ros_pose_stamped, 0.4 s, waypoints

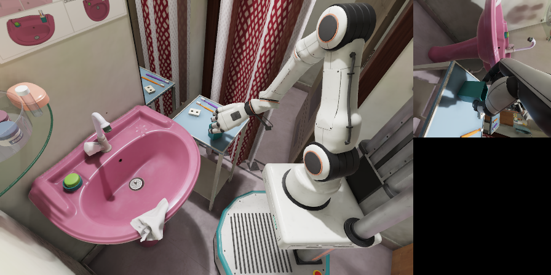R 341 -388 765, 34 -52 -78, 83 55 0, 33, tips 21 29 176, 22 105 178, 9 62 96, -14 58 86, -30 57 77. Base. Camera 478 379 1572, -8 -65 -75, -100 4 7
pose: {position: {x: 0.3406, y: -0.3876, z: 0.7651}, orientation: {x: 0.447, y: 0.832, z: -0.154, w: 0.289}}
gripper: {position: 0.0328}
thumb: {thumb_x: 0.0215, thumb_y: 0.0289, thumb_z: 0.1762}
index: {index_x: 0.0217, index_y: 0.1046, index_z: 0.1780}
middle: {middle_x: 0.0088, middle_y: 0.0615, middle_z: 0.0961}
ring: {ring_x: -0.0138, ring_y: 0.0578, ring_z: 0.0860}
little: {little_x: -0.0296, little_y: 0.0568, little_z: 0.0771}
base: {forward: 0.0000, left: 0.0000, turn_left: 0.000}

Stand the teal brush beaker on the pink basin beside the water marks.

pose: {position: {x: 0.3405, y: -0.3858, z: 0.7904}, orientation: {x: 0.447, y: 0.832, z: -0.154, w: 0.289}}
gripper: {position: 0.0184}
thumb: {thumb_x: 0.0224, thumb_y: 0.0447, thumb_z: 0.1733}
index: {index_x: 0.0234, index_y: 0.0887, index_z: 0.1751}
middle: {middle_x: 0.0088, middle_y: 0.0621, middle_z: 0.0906}
ring: {ring_x: -0.0143, ring_y: 0.0590, ring_z: 0.0807}
little: {little_x: -0.0300, little_y: 0.0583, little_z: 0.0730}
